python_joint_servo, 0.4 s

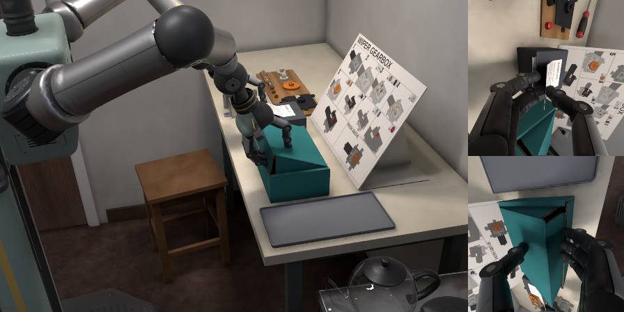R joints 123 32 -125 117 -58 -7 -3, 575 -158 914, 42 2 -91, -90 12 -42, 52, tips 0 -38 145, 23 33 147, 0 31 147, -23 31 147. L joints 112 32 -120 116 -52 -34 -20, 638 119 915, 71 -8 -70, 69 -9 71, 0, tips 0 7 143, 23 -18 146, 0 -6 145, -23 -18 147. Torso joints 645. Base. Camera 199 -1227 1579, 21 83 -51, 96 -28 -6
right.servo_j([2.145, 0.564, -2.186, 2.034, -1.014, -0.123, -0.053])
right.gripper.move(0.052)
right.move_thumb(0.000, -0.038, 0.145)
right.move_index(0.023, 0.033, 0.147)
right.move_middle(0.000, 0.031, 0.147)
right.move_ring(-0.023, 0.031, 0.147)
left.servo_j([1.960, 0.564, -2.103, 2.017, -0.904, -0.602, -0.351])
left.gripper.move(0.000)
left.move_thumb(0.000, 0.007, 0.143)
left.move_index(0.023, -0.018, 0.146)
left.move_middle(0.000, -0.006, 0.145)
left.move_ring(-0.023, -0.018, 0.147)
torso.move(0.645)
base.move(0.000, 0.000, 0.000)

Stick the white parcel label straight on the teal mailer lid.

right.servo_j([2.104, 0.536, -2.168, 1.875, -1.046, 0.159, -0.145])
right.gripper.move(0.063)
right.move_thumb(0.000, -0.042, 0.145)
right.move_index(0.023, 0.039, 0.147)
right.move_middle(0.000, 0.038, 0.147)
right.move_ring(-0.023, 0.039, 0.147)
left.servo_j([2.041, 0.559, -2.065, 1.982, -0.953, -0.491, -0.349])
left.move_thumb(0.000, 0.000, 0.139)
left.move_middle(0.000, 0.006, 0.140)
